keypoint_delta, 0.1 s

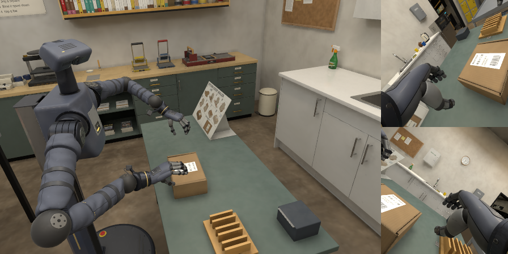R -95 676 831, 64 70 31, 63 -71 31, 62, tips 15 8 124, 21 85 126, 4 85 125, -13 86 121, -28 88 110. L -99 678 1212, 24 97 -11, -88 26 40, 62, tips 15 -8 125, 21 -86 126, 4 -86 126, -13 -86 122, -26 -83 111. Base. Camera 1664, -3 47 88, 100 6 0

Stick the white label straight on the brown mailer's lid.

R498499500497503499503497502t500500500i500500500m500500500r500500500 L499499501505499497497501501t500499500i500500500m500500500r500500500l499494499 B500500500
